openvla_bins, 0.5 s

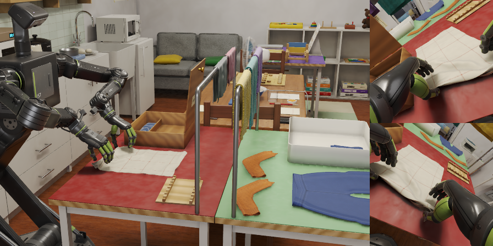R -341 145 1892, 11 90 43, 97 -1 -23, 49, tips 15 14 124, 21 79 126, 4 79 126, -12 77 122, -28 81 109. L -275 98 2043, 6 99 15, -97 2 23, 49, tips 15 -15 124, 21 -79 126, 4 -79 125, -12 -78 121, -28 -79 110. Base. Camera 1527, -1 -95 -30

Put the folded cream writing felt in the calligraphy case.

126 121 126 128 128 128 133 128 128 128 128 128 128 128 128 128 128 128 128 128 128 128 126 121 126 128 128 128 132 128 128 128 128 128 128 128 128 128 128 128 128 128 128 128 128 128 128
